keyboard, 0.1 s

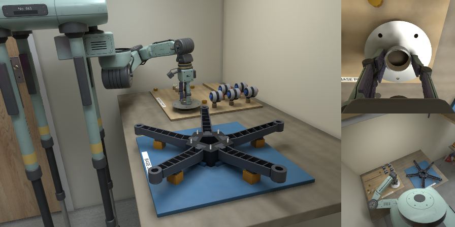R 55 357 1143, 1 100 1, 26 0 -97, 54. Base. Camera 419, -2 35 94, 100 6 0

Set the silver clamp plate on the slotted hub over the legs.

> d2 r14 s19 x9
